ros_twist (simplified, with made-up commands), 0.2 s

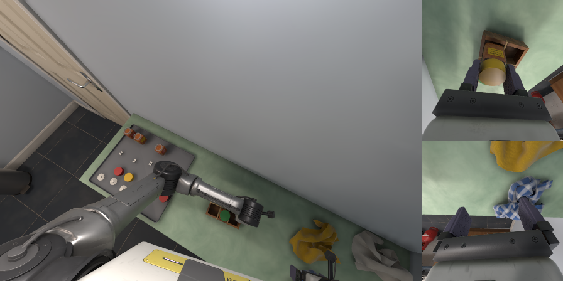R 50 -400 170, 0 0 -100, 0 -100 0, 94. L 211 -127 127, 0 1 -100, -100 5 0, 46. Base. Head 15 69. Camera 214 15 883, 35 9 -93, 26 -97 0

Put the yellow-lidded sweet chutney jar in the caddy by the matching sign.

right_twist: {linear: {x: 0.000, y: 0.000, z: 0.000}, angular: {x: 0.00, y: 0.00, z: 0.00}}
right_gripper: {position: 0.094}
left_twist: {linear: {x: 0.000, y: 0.000, z: -0.018}, angular: {x: 0.00, y: 0.00, z: 0.00}}
left_gripper: {position: 0.036}
cmd_vel: {linear: {x: 0.000, y: 0.000}, angular: {z: 0.00}}
head: {pan: 0.00, tilt: 0.00}
